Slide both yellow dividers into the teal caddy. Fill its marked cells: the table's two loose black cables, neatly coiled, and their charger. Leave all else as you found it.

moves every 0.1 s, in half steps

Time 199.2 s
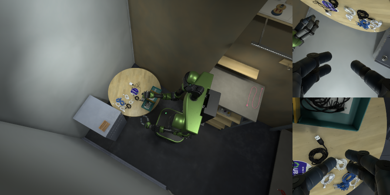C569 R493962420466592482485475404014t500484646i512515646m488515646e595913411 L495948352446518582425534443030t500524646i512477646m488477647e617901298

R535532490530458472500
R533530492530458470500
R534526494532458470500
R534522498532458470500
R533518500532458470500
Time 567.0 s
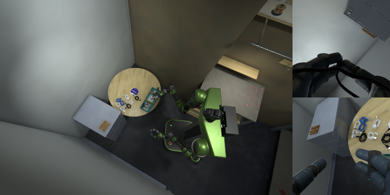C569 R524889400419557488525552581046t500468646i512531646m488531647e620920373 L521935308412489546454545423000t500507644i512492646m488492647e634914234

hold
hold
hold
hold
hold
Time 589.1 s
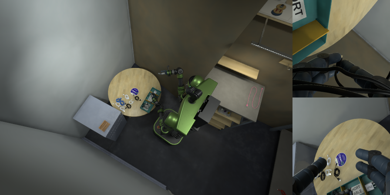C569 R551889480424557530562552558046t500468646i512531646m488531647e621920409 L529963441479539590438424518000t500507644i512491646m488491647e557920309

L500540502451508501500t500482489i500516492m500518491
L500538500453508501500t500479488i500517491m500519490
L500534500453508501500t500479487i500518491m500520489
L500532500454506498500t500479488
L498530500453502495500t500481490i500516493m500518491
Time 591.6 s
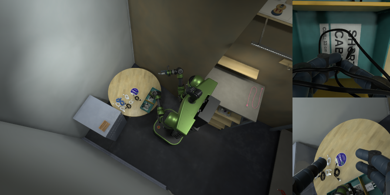C569 R551889480424557530562552558046t500468646i512531646m488531647e621920409 L528985439499600503418498557000t500507644i512491646m488491647e553916342

hold
hold
Lt500489495i500508496m500510496
Lt500481494i500505499m500508498
Lt500473495i500503504m500507501
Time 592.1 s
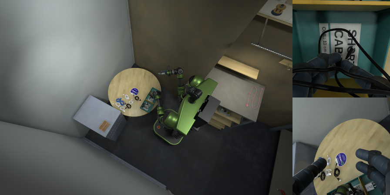C569 R551889480424557530562552558046t500468646i512531646m488531647e621920409 L528985439499600503418498557000t500506645i512490647m488490648e553915343

Lt500460489i500504507m500504505
Lt500459485i500503506m500503505
Li500508502m500507502
Lt500467479m500511500
Li500519498
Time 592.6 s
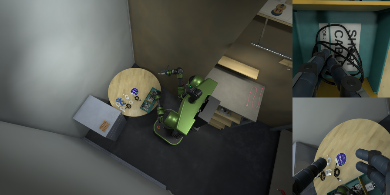C569 R551889480424557530562552558046t500468646i512531646m488531647e621920409 L528985439499600503418498557000t500484646i512471658m488470657e553915343

Lt500471479i500523497m500519499
Lt500472479i500526497m500524498
Lt500471476i500524496m500528498
Lt500473477i500524496m500532497
Lt500493495i500506499m500516499
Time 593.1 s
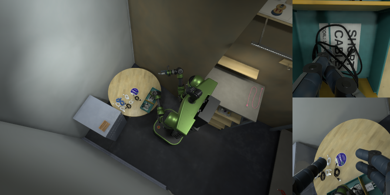C569 R551889480424557530562552558046t500468646i512531646m488531647e621920409 L528985439499600503418498557000t500475641i512477658m488466658e553915343

Li500509498m500519498
Lt500500499i500517490m500532488
Lt500510503i500518473m500527472
Lt500520504i500514456m500523456
Lt500522503i500517458m500517458
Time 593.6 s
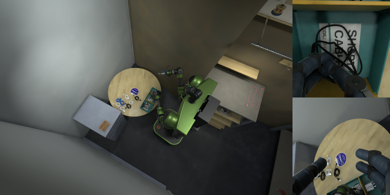C569 R551889480424557530562552558046t500468646i512531646m488531647e621920409 L528985439499600503418498557000t500483643i512484640m488488638e553915343

Li500508470m500502474
Lt500509502i500500490m500499488
Lt500504501i500496497m500497496
Li500497497m500498496
hold
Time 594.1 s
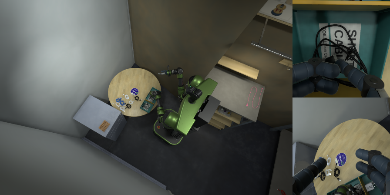C569 R551889480424557530562552558046t500468646i512531646m488531647e621920409 L528985439499600503418498557000t500500646i512489610m488489610e553915343

hold
hold
hold
hold
hold
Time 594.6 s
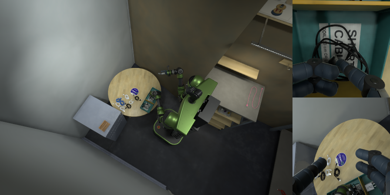C569 R551889480424557530562552558046t500468646i512531646m488531647e621920409 L528985439499600503418498557000t500500646i512489608m488489608e553915343

hold
hold
hold
L501480498
L501462498
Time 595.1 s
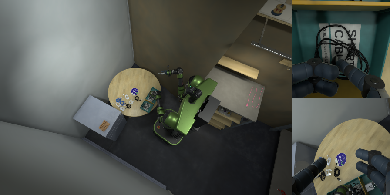C569 R551889480424557530562552558046t500468646i512531646m488531647e621920409 L528984439499600503418498557000t500500646i512489608m488489608e553915343

L503448497
L503444495
L503444497
L503448495
L503462497
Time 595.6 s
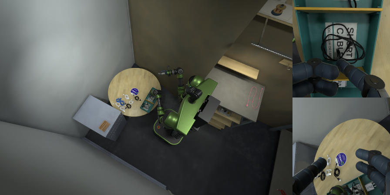C569 R551889480424557530562552558046t500468646i512531646m488531647e621920409 L528974439499600503418497557000t500500646i512489608m488489608e554916341

hold
hold
hold
hold
hold
